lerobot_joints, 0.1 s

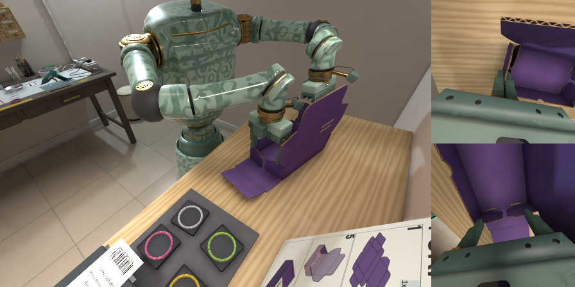R joints 95 23 -83 86 120 -114 11, 556 -93 73, 1 0 -100, 100 -2 1, 89. L joints 100 32 -85 96 116 -111 98, 563 143 104, 14 2 -99, -2 -100 -2, 2. Torso joints 227. Base. Camera 830 -463 475, -64 44 -63, 61 79 -7
{"right_j1.pos": 94.9, "right_j2.pos": 22.8, "right_j3.pos": -82.5, "right_j4.pos": 86.0, "right_j5.pos": 119.9, "right_j6.pos": -114.3, "right_j7.pos": 11.4, "right_grip.pos": 81, "left_j1.pos": 100.0, "left_j2.pos": 32.1, "left_j3.pos": -84.8, "left_j4.pos": 95.7, "left_j5.pos": 116.1, "left_j6.pos": -111.2, "left_j7.pos": 97.9, "left_grip.pos": 2, "t1.pos": 227.0, "forward.pos": 0.0, "left.pos": 0.0, "turn_left.pos": 0.0}

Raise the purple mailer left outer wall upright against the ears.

{"right_j1.pos": 93.7, "right_j2.pos": 22.8, "right_j3.pos": -82.7, "right_j4.pos": 85.7, "right_j5.pos": 118.3, "right_j6.pos": -113.5, "right_j7.pos": 10.7, "right_grip.pos": 81, "left_j1.pos": 103.0, "left_j2.pos": 26.2, "left_j3.pos": -88.6, "left_j4.pos": 92.8, "left_j5.pos": 118.0, "left_j6.pos": -115.0, "left_j7.pos": 102.6, "left_grip.pos": 0, "t1.pos": 226.1, "forward.pos": 0.0, "left.pos": 0.1, "turn_left.pos": 0.0}
